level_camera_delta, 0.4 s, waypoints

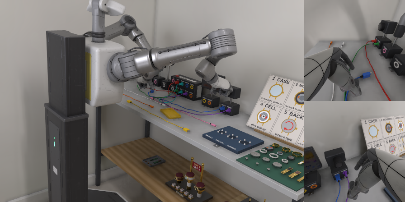R 400 509 1692, 6 81 58, 99 0 -10, 22, tips 15 24 122, 17 77 124, 7 47 80, -11 44 71. L 16 614 2079, 37 81 45, 77 0 -63, 18, tips 16 -27 122, 17 -75 123, 7 -47 81, -11 -43 71. Base. Camera 655, 2 32 95, 100 -6 0

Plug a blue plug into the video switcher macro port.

R500500500500500500499t500500500m500500500r500500500 L499501502500504500499t500500500i500500500m500500500r500500500 B500500500
